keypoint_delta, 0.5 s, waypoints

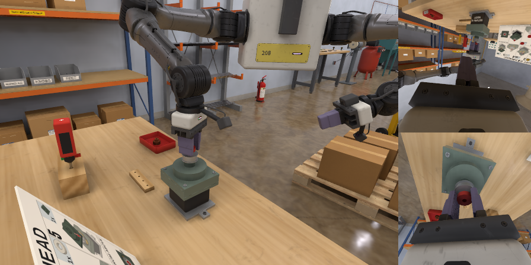R -18 286 549, -1 100 0, -45 0 -89, 27. L 362 236 628, -91 42 4, -5 0 -100, 0. Base. Camera 467, 1 41 91, 100 -2 0

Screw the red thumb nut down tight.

R500500500495500514507500486 L500500500500501496500501505 B500500500
